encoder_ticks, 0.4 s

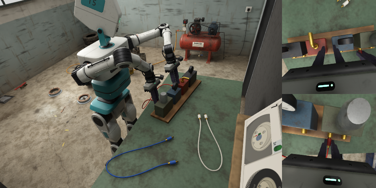R joints 116 -7 -124 105 -82 54 112, 370 43 50, 19 -3 -98, -13 -99 0, 16. L joints 102 52 -102 118 -96 77 -121, 454 204 120, 23 -3 -97, -13 -99 0, 34. Torso joints 398. Base. Camera 824 -806 853, -45 66 -60, 87 49 -11
3372,1966,641,3242,1119,2660,3318,16,3205,2641,885,3391,951,2925,674,34,398,0,0,2048

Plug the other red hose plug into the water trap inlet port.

3370,1968,632,3222,1111,2664,3306,0,3190,2639,873,3391,942,2917,678,34,397,0,0,2048
